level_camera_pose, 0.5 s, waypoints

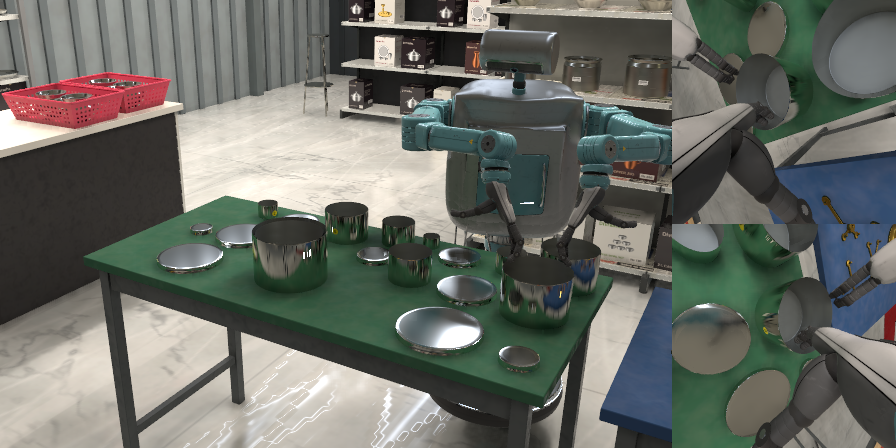R 328 635 1532, -63 75 -20, 76 53 -38, 96, tips 15 -37 106, 21 129 107, 4 130 109. L 597 635 1478, 50 75 -43, 85 -53 7, 96, tips 15 37 106, 22 -129 107, 4 -130 108. Base. Camera 803, 0 36 93, 100 1 0
R582659633437575480576553462096t500500500i500500500m500500500 L649659620550575457585447507096t500500500i500500500m500500500 B500500500

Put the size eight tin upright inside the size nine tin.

R582665633437575480576553462096i500499501m500499500 L649665619550575457585447505096m500501500
